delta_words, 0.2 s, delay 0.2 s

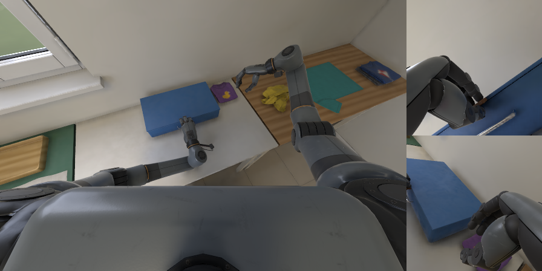R 204 506 537, -25 96 -14, -82 -13 55, 33, tips 17 22 123, 26 71 125, 6 72 125, -15 72 121. L -87 631 409, -30 52 80, 17 85 -49, 7, tips 17 -33 124, 24 -56 125, 6 -57 125, -13 -57 120. Base. Head 0 63. Camera 715, 0 89 46, 100 0 0

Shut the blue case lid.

R away 1 close 1t500499500i500501500m500501499r500500500 L left 1 down 4 away 1 tipnear 1 close 7t501489497i500504498m500504499r500500500 B500500500
